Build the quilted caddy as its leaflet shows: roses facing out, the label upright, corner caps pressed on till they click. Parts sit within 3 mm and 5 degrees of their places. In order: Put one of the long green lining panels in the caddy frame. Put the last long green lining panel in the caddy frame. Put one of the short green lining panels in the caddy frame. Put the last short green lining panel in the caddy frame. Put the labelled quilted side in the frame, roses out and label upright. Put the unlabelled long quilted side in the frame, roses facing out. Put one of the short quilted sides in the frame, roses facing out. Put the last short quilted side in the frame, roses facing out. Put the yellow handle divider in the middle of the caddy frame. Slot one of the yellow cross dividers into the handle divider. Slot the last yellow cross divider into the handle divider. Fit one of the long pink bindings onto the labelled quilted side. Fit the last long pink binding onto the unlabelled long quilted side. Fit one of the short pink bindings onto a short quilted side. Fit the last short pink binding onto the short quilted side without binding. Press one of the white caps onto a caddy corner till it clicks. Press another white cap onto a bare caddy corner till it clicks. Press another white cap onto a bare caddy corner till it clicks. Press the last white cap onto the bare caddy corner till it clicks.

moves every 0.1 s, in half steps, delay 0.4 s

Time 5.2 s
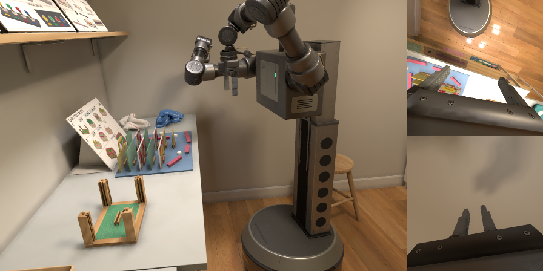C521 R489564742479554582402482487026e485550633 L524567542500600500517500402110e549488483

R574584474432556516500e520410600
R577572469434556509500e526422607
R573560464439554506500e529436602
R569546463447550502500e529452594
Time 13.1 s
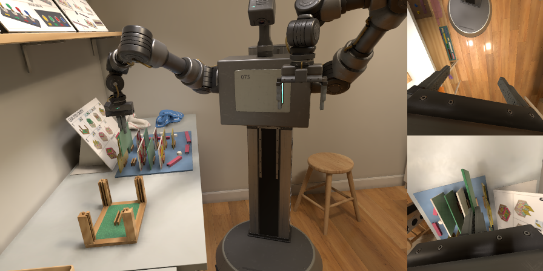C521 R407602539500600501400500495003e450512496 L570567463500600500594500467110e633488456

R500488382e539474498
R498488383e532474502
R498488385498500501500
R498488385
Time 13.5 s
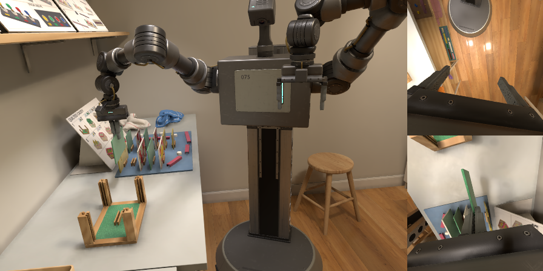C521 R407601519500600501400500495003e459513490 L570567464500600500594500466110e633488456

R500490382
R499490380
R498490383
R499490386
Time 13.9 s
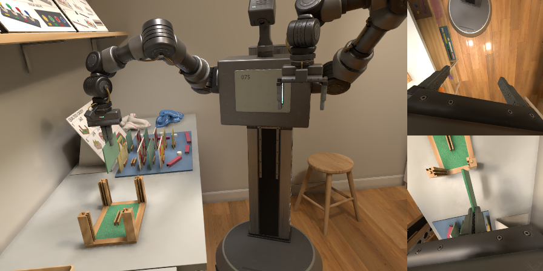C521 R407598493500600501400500495003e466510489 L570567464500600500594500466110e633488456

R498490385
R498496393
R498508405
R497520433
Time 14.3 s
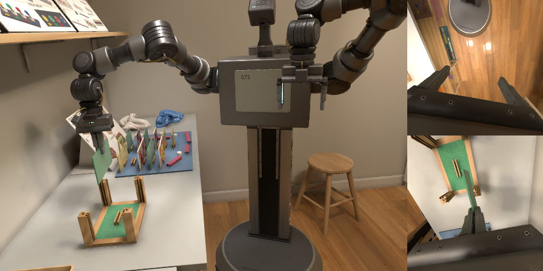C521 R407596473500600501400500495003e465511488 L570567463500600500594500467110e633488456

R498526461
R498522486
hold
R500502500
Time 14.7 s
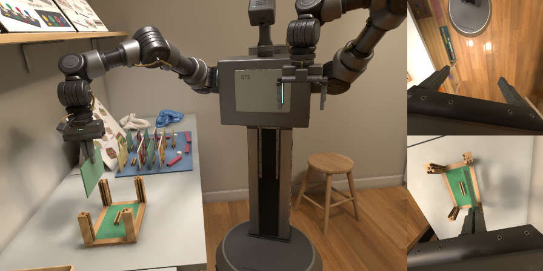C521 R407596450500600501400500495003e455518490 L570567463500600500594500467110e633488456

hold
hold
hold
hold
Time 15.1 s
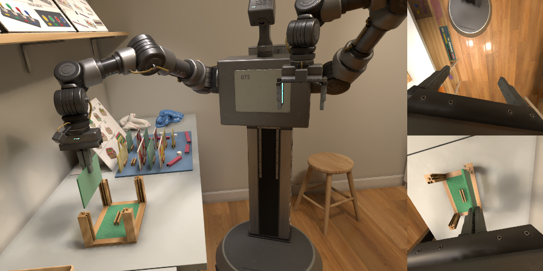C521 R406599446500600500400500495003e454520489 L570567463500600500594500467110e633488456

R500508500
R500518500499500498500
R500522500
R500516500
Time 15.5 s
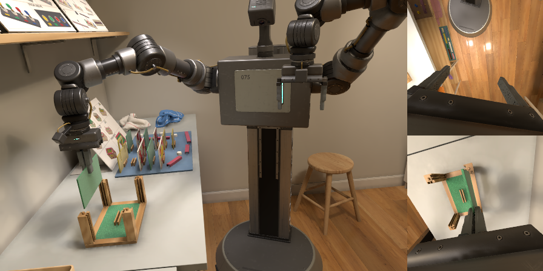C521 R406600446500600500400500495003e454520489 L570567463500600500594500467110e633488456

R500508500
hold
hold
hold
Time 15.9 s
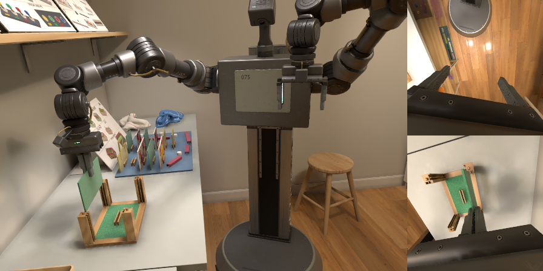C521 R406603446501600500400501495003e453522489 L570567463500600500594500467110e633488456

R500518500
R500540500
R502566499
R502578499
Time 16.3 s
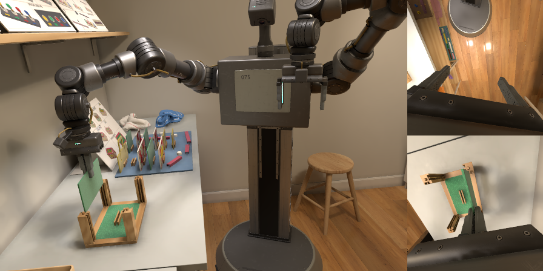C521 R406603446501600500400501495003e453523488 L570567464500600500594500466110e633488456

R500580500
R500572500
R500554500
R500536500
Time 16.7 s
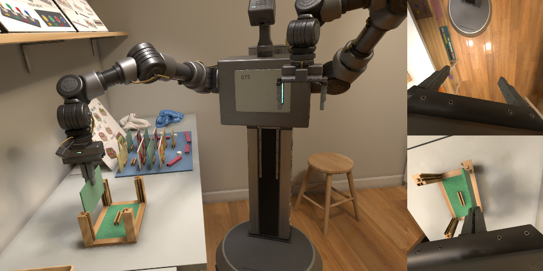C521 R406612446501600500400501495003e454526487 L570567463500600500594500467110e633488456

R502516499
hold
R502500499
hold
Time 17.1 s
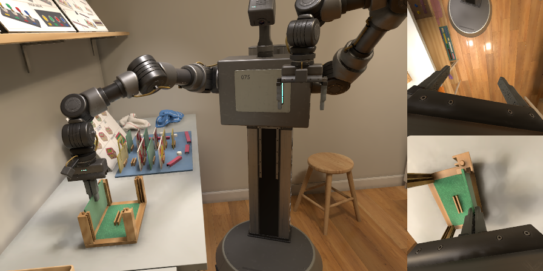C521 R406626446501600500400501495003e453536484 L570567463500600500594500467110e633488456

hold
R500500500500500500523
hold
hold
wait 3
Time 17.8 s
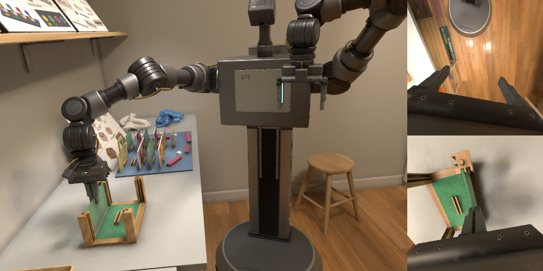C521 R406626446500600500400500495003e454537483 L570567464500600500594500467110e633488456

hold
hold
R501488502
R501468502
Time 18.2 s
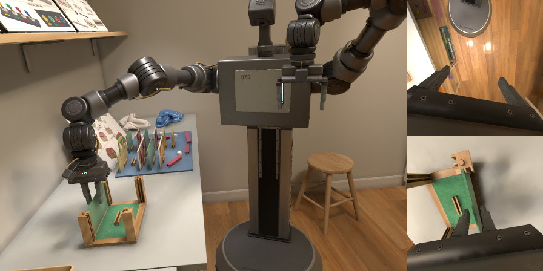C521 R406626446501600500400501495026e454537483 L570567463500600500594500467110e633488456

R500450506
R501442518
R502448545
R502458578
R501468605500498500500
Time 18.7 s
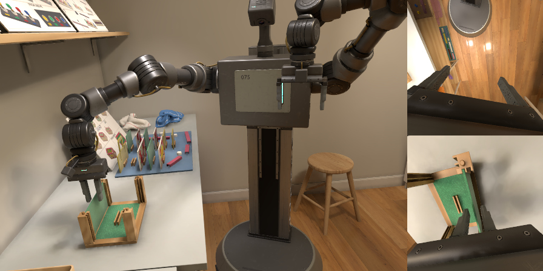C521 R406623446501600500400501495026e454535484 L570567463500600500594500467110e633488456

R500476616e533460499
R500480618
R501484620502498499500
R499484622502496499500
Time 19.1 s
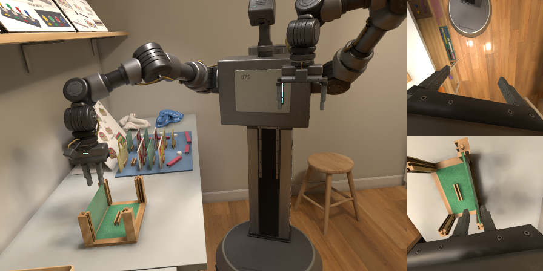C521 R406614457500600500400500495026e459527484 L570567463500600500594500466110e633488456

R501484620
R501482620502498499500
R501482622502498499500e478480520
R499482620502496499500
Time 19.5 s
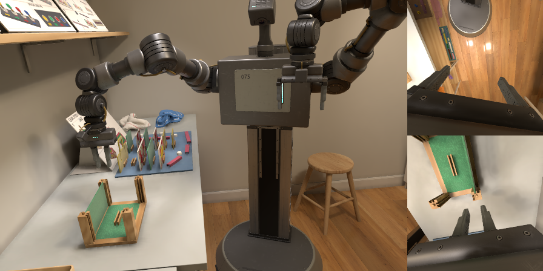C521 R406610480500600499400500494026e464520484 L570567464500600500594500467110e633488456

R499484620
R499484620
R499484622502498499500
R499484622
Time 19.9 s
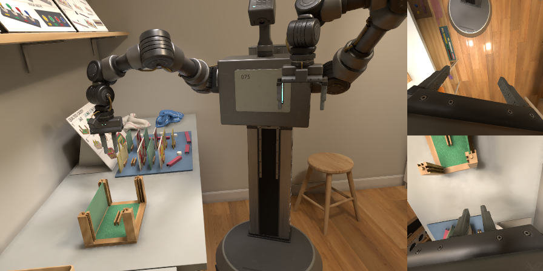C521 R407606506500600499400500492026e461515487 L570567463500600500594500466110e633488456

R499484622502496499500e445476550
R499482622
R501482620
R501482620500498500500
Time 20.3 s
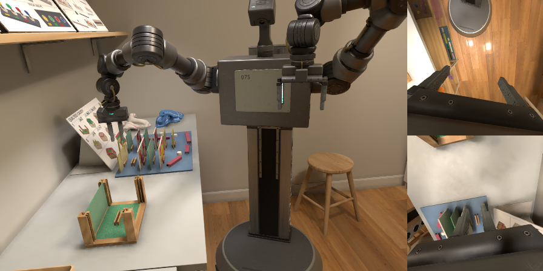C521 R407603526500600499400500490026e455513492 L570567463500600500594500467110e633488456

R501484620
R501484620502496499500
R500484618
R500490610
